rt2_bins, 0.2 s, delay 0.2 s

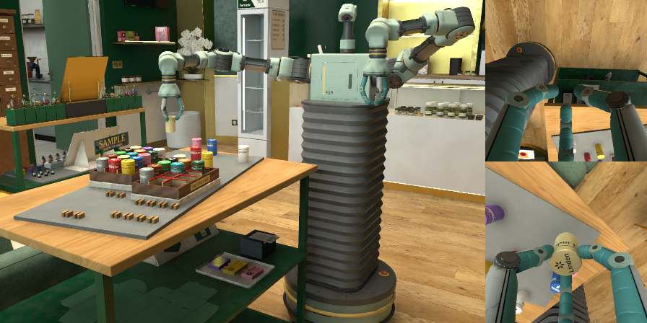R 509 -617 182, 0 0 -100, -98 -20 0, 38, tips 0 -27 146, 22 13 146, -23 14 146. L 398 254 291, 0 0 -100, 85 53 0, 26, tips 0 21 147, 18 -10 147, -18 -11 147. Base. Camera 2045 776 470, -81 -54 -23, -55 84 0

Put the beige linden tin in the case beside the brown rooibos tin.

0 128 128 129 128 128 128 214 128 128 128 128 128 128 128 128 128 128 128 128 128 128 128 209 128 128 128 128 128 128 128 128 128 128 128 128
